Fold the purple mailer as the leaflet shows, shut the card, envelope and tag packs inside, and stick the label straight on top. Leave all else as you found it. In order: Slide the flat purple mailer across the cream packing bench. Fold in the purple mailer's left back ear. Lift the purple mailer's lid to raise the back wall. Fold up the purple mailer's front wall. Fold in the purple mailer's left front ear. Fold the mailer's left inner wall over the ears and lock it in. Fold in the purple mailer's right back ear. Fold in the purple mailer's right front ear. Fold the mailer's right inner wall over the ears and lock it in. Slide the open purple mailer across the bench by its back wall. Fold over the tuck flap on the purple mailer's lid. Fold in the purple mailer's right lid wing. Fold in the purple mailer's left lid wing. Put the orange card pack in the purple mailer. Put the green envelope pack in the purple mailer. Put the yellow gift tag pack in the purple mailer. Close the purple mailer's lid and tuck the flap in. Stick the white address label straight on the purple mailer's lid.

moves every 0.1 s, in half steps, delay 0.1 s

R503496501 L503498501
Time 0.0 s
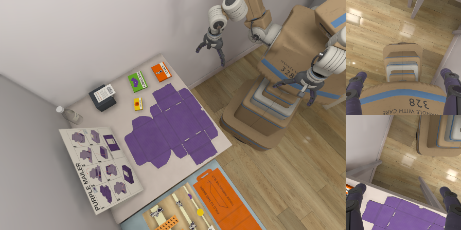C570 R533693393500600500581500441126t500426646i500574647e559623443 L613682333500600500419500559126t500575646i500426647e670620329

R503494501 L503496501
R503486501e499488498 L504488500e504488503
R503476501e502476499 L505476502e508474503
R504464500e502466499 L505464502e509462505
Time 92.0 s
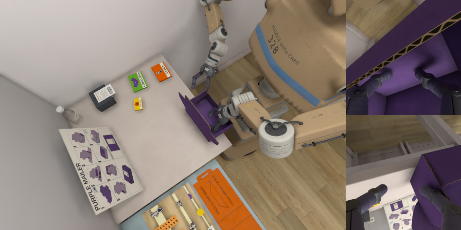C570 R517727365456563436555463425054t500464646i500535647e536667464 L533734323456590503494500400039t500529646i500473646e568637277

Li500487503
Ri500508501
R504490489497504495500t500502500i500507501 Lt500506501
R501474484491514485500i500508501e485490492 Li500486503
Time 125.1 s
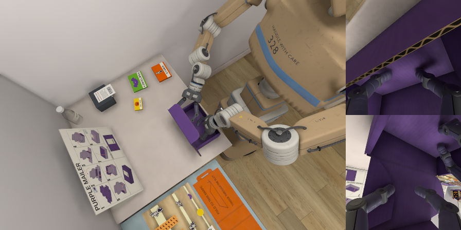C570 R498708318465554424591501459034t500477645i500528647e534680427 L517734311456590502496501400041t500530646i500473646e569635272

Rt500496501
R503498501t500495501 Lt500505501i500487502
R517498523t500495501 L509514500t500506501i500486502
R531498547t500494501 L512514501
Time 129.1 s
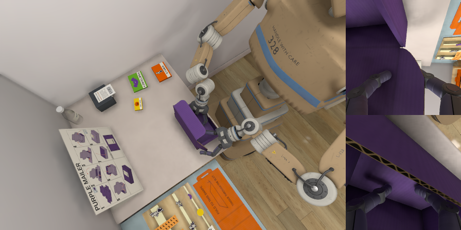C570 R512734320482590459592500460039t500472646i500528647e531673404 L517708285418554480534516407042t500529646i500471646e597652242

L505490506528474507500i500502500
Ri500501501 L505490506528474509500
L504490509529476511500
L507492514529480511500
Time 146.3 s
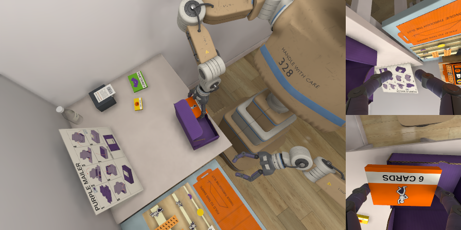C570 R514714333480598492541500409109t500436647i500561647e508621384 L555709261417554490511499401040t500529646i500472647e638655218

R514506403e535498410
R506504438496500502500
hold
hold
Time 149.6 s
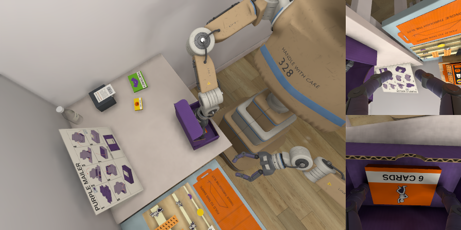C570 R513734316479597490541500409124t500429647i500569647e516634365 L555709261417554490511499401040t500529646i500472647e639655218

hold
hold
Rt500501500
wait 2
R502472504e496478502
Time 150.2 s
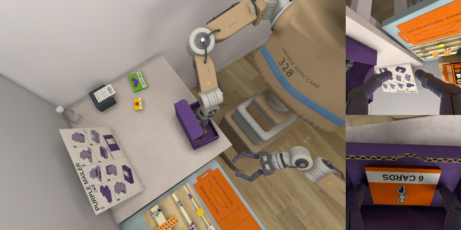C570 R513734316479597490541500409126t500427646i500573647e516634365 L555709261417554490511499401040t500529646i500472647e639655218

R504446505e495460503
R512430507
R520426510
R525422515
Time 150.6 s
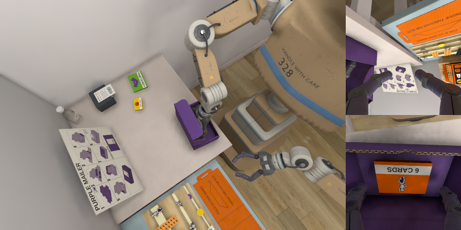C570 R515723317479597490541499409126t500427646i500573647e515627366 L555709261417554490511499401040t500529646i500472647e639655217

R526422514
R519448511
hold
hold
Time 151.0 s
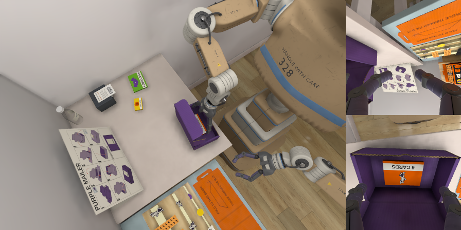C570 R519710319479597490541499409126t500427646i500573647e514618368 L555709261417554490511499401040t500529646i500472647e639655217

hold
R501498502
hold
R493500523
R475504560497498504500e477498555
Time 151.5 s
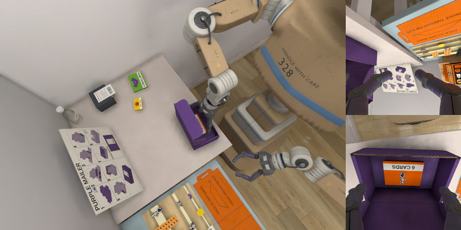C570 R519711319479597490541500409126t500427646i500573647e514618368 L555709261417554490511499401040t500529646i500472647e639655217

R460508589494498507500e467496590
R454508595493498508500
R449508593494498507500t500499500
R443508591494498507500
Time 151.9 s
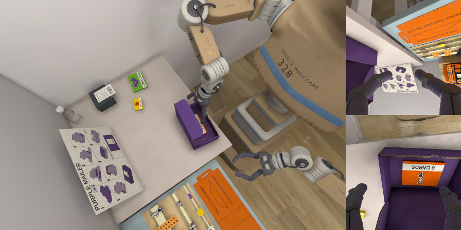C570 R511712333476596487543498410126t500427646i500573647e509618384 L555709261417554490511499401040t500529646i500472647e639656217

R442508584494498507500
R437510583495500509500e501512606
R430510577495500509500
R426508572495500509500
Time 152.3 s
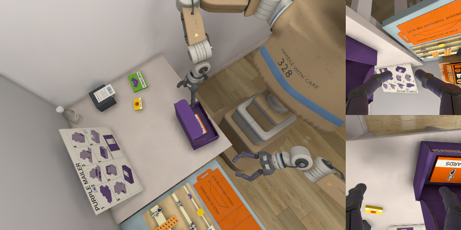C570 R499715352471594483544497410126t500426646i500573647e507621408 L555709261417554490511499401040t500529646i500472647e639655217

R425508571497500508500i500501500
R423508567498500510500
R422508563496502511500
R417506563496502511500e520506543
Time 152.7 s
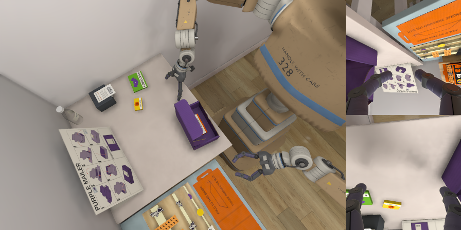C570 R482717366466592480544497410126t500426646i500574647e511624427 L555709261417554490511499401040t500529646i500472647e639655217

R415506560498502510500
R415504555498502510500
R418506556498502510500e509522515
R415506555498504510500
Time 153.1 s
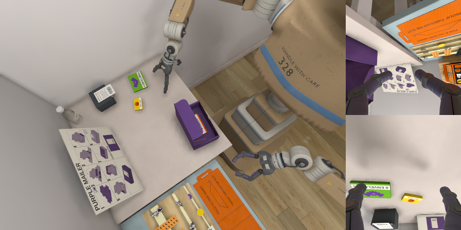C570 R464719379460589479543498410126t500426646i500574647e515626434 L554709261417554490511499401040t500529646i500472647e638655218

R417506554497504508500
R416504553499504507500
R435502541499502507500
R469498519
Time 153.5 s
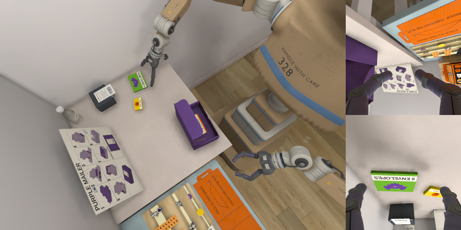C570 R446721391455587479541499409126t500426646i500574647e515629434 L554709261417554490511499401040t500529646i500472647e638655217

hold
R504494498501502502500
hold
hold
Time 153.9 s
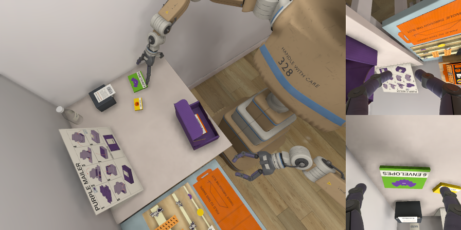C570 R441721393453586479540499408126t500426646i500574647e514630433 L554709261417554490511499401040t500529646i500472647e639655217

R487512491
R470528483
R466534479
R469530481
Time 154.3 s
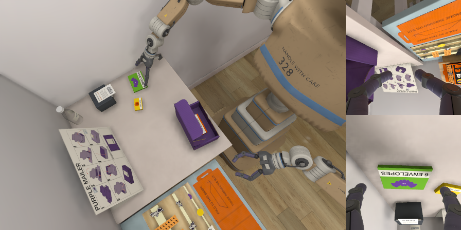C570 R438724392453586479540500408126t500426646i500574647e512633428 L555709261417554490511499401040t500529646i500472647e639655217

R475528485
R483528488
R490526494
R495522498
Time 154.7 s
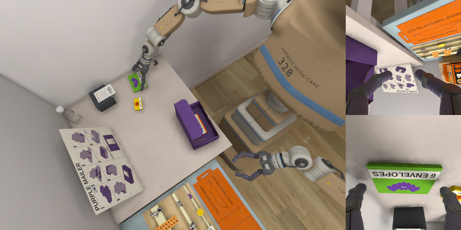C570 R432732388453586479540499408126t500426646i500574647e510640418 L554709261417554490511499401040t500529646i500472647e639655218

R499512498
hold
hold
hold
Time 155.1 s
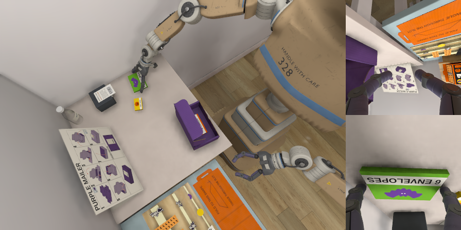C570 R430735388453586479540500408126t500426646i500574647e510643414 L554709261417554490511499401040t500529646i500472647e639655218

hold
hold
R504494500
R505494497
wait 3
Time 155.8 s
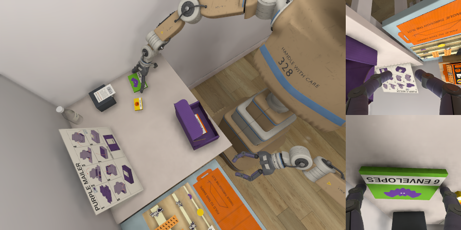C570 R431735388453586479540500408126t500426646i500574647e510643415 L554709261417554490511499401040t500529646i500472647e639655218

Rt500512500i500488500
hold
Rt500510499
Rt500502500i500502500
R504496500t500500502i500495503
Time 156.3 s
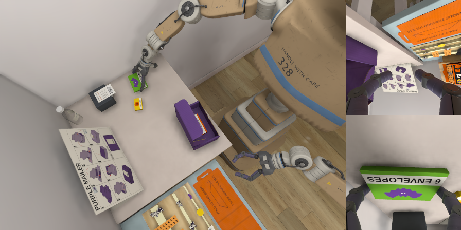C570 R431735388453586479540500408116t500434646i500566646e510643415 L554709261417554490511499401040t500529646i500472647e639655218

Rt500504503i500487504
Rt500505502i500485503
Rt500508501i500486502
Rt500509501
hold
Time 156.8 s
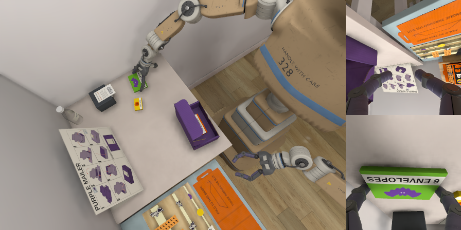C570 R431735388453586479540500408114t500434647i500564648e510643415 L554709261417554490511499401040t500529646i500472647e639655218

Rt500509502i500487502
R503484501i500486502
R504460500
R509442496
R517438490502500499500
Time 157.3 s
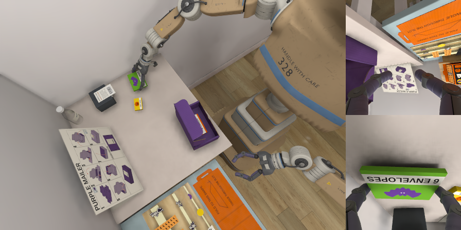C570 R431730388453586479540500408113t500434647i500564648e510640417 L554709261417554490511499401040t500529646i500472647e639655218

R533450480e499458521
R555466467502500499500e502466523
R579476461502500499500e507472530
R594480460501500497500
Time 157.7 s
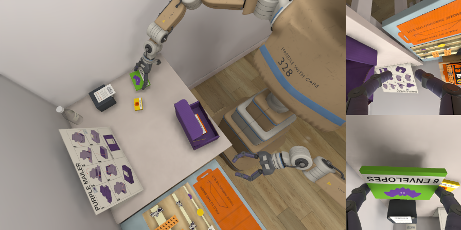C570 R439722383453586481539501408113t500434647i500563648e510632423 L554709261417554490511499401040t500529646i500472647e639655217

R599484462501500497500
R600486464501500497500
R603486465501500497500
R601486466
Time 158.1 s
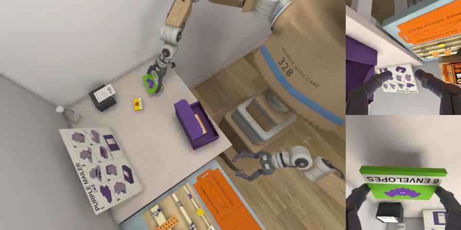C570 R460719375454587482539501408113t500434647i500563648e513628430 L554709261417554490511499401040t500529646i500472647e639655218

R602486463501500497500
R601486461501498497500e487488473
R600486460501498497500
R599486458
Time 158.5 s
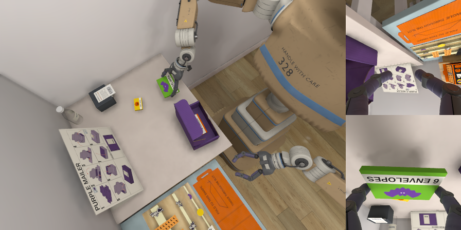C570 R480716368455587482540501408113t500434647i500563648e512627429 L554709261417554490511499401040t500529646i500472647e638655217

R597488452501500497500
R593490445
R588490439501500497500
R584490430501500497500e491478341
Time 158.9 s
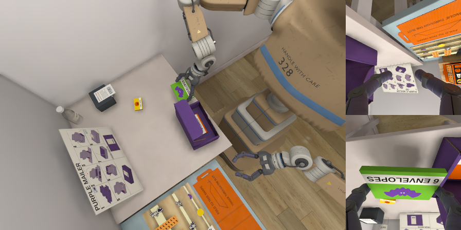C570 R500714357455588482540501408113t500434647i500563648e507626413 L554709261417554490511499401040t500529646i500472647e638655217

R576492422501500497500e513456326
R561494418e531460344
R549496411e539478376
R538500403499498498500e544480395
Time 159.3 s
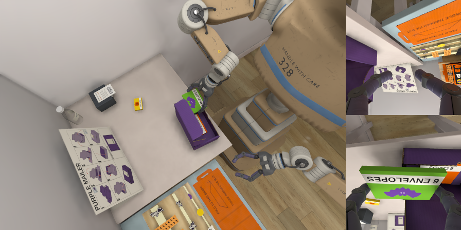C570 R514713341456588482540501408113t500434647i500563648e509619380 L555709261417554490511499401040t500529646i500472647e638655218

R523502399e540490420
R510504398e535504437
R503504421e523512460
R502500462e512502483
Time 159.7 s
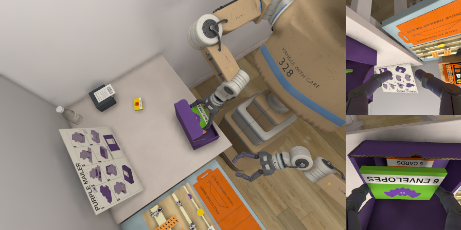C570 R517715319457588482541501409113t500434647i500563648e518617361 L555709261417554490511499401040t500529646i500472647e638655218

hold
R500496504
hold
R494508501
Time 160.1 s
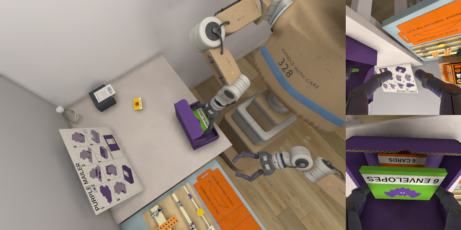C570 R517715317457588481541501409113t500434647i500563648e520618358 L555709261417554490511499401040t500529646i500472647e638656217

R485528496500498500500
R482548495
R488558499
R496556502
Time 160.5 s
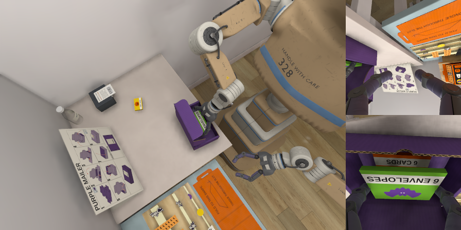C570 R514722315457588481542501409113t500434647i500563648e519622359 L555709261417554490511499401040t500529646i500472647e639656217

R501546502
R502530504
hold
Re497512508
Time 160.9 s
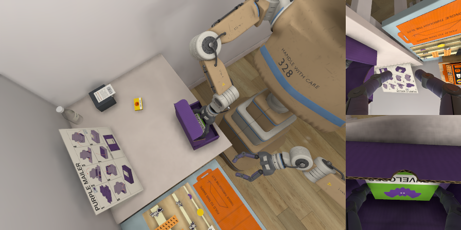C570 R514731316457588481542501409113t500434647i500563648e519631358 L555709261417554490511499401040t500529646i500472647e639656217

R501498502
hold
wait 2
Rt500505501i500493501
Rt500501500i500500501
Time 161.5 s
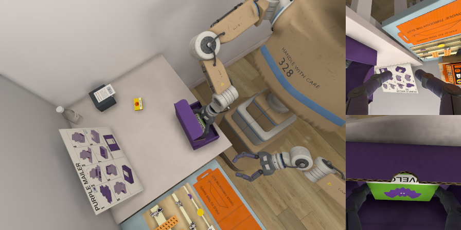C570 R514731316457588481542501409115t500433647i500565648e519632359 L555709261417554490511499401040t500529646i500472647e639655218

Rt500498500i500502500
Rt500496500i500504500
Rt500494500i500506500
Rt500493500i500507500
Rt500496499i500505499
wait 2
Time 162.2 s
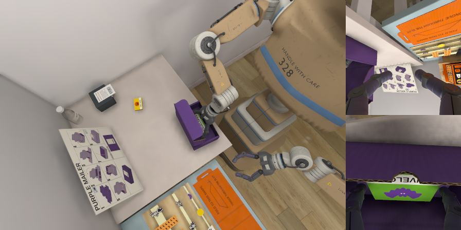C570 R514731316457588481542501409126t500425646i500573647e519632359 L555709261417554490511499401040t500529646i500472647e639655217

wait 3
R502498504
R500500504
hold
hold
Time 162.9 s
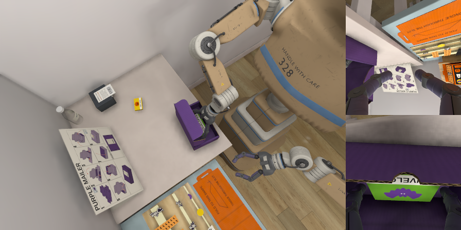C570 R514731316457588481542501409126t500425646i500574647e519632359 L555709261417554490511499401040t500529646i500472647e639655217

hold
R502474504
R504452505
R511438506
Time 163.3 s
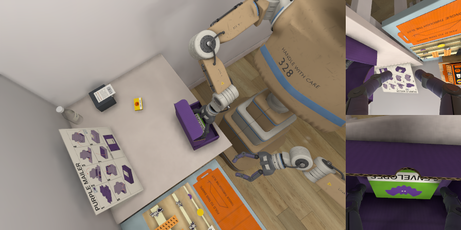C570 R514728316457588481542501409126t500425646i500574647e519631360 L555709261417554490511499401040t500529646i500472647e639655217

R518436509e500450496
R524430513
R526432514e510442493
R519454511e510456493
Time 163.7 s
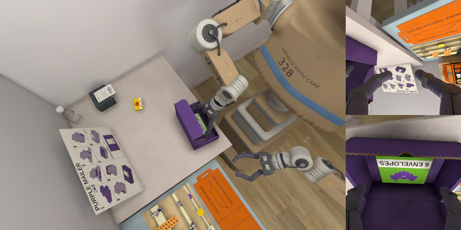C570 R518715318457588480542500409126t500425646i500574647e519621360 L555709261417554490511499401040t500529646i500472647e639655217

R508482507e504484498
hold
hold
R477492535t500502500i500499500
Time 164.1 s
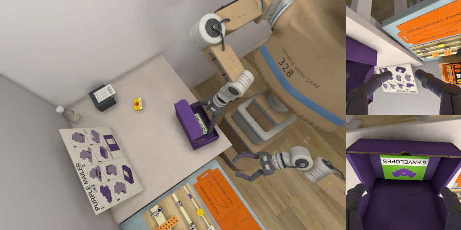C570 R520711319457588481542501409126t500425646i500574647e520615359 L555709261417554490511499401040t500529646i500472647e638655217

R454488570500498500500t500507502i500492503
R440492594498500501500t500505500i500495500e452486600
R444502597499502503500t500509503i500487504
R445512599500504504500t500502499i500499498
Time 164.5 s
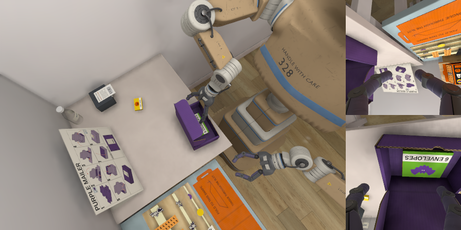C570 R510710333457588480542500409120t500431647i500568648e513614372 L555709261417554490511499401040t500529646i500472647e638655217

R443520595500506504500t500502499i500499498e468538625
R434526586500510504500e476558633
R425528575498512505500t500502500i500498499e491554626
R414528561499514507500t500504500i500496500e502542598
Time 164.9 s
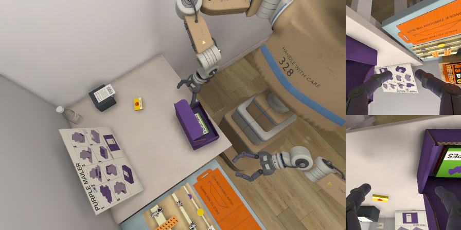C570 R497715351453587482537501407114t500434646i500565647e506620397 L555708261417554490511499401040t500529646i500472647e639655218

R406524544497514508500i500495500e508528569
R398518523497514508500t500503500i500496500e505516533
R395516507497514508500t500503500i500496500e502514499
R389508490497514508500
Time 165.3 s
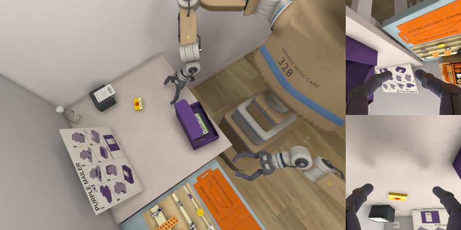C570 R476721359448584487527501404105t500439646i500560647e507627413 L555709261417554490511499401040t500529646i500472647e639655217

R392504478496512506500t500503500i500497500
R393500469496512506500t500502500
R402498464496512506500t500502501i500493501
R442496474t500509501i500482501
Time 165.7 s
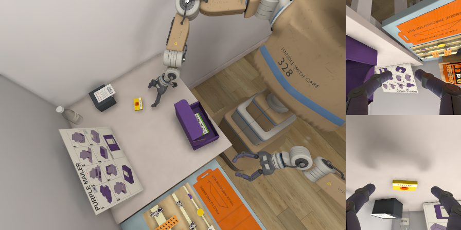C570 R453722356443582490518501402099t500442646i500557647e507630406 L554709261417554490511499401040t500529646i500472647e639655217

R481496487t500502500i500495500
Rt500499499i500505499
hold
hold
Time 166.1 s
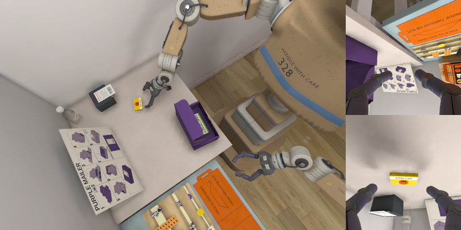C570 R447722353442581491516500401091t500444646i500552647e506632401 L555708261417554490511499401040t500529646i500472647e639656217

Ri500503500
R503496496
R503496496
hold
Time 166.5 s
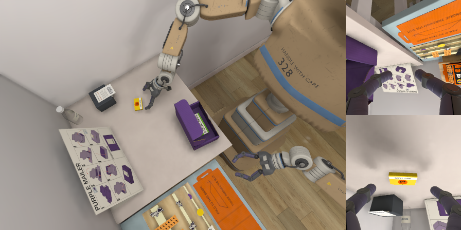C570 R447722353442581491516500401097t500443646i500556647e506632401 L554709261417554490511499401040t500529646i500472647e639655217

hold
R483510497
R463524493500502500500
R455532493
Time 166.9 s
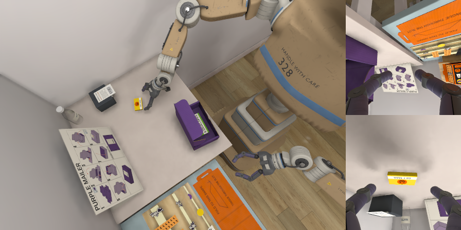C570 R445724352442581491516500401097t500443646i500557647e506632399 L555709261417554490511499401040t500529646i500472647e639655217

R459530493
R467526496
R477524498
R484524499
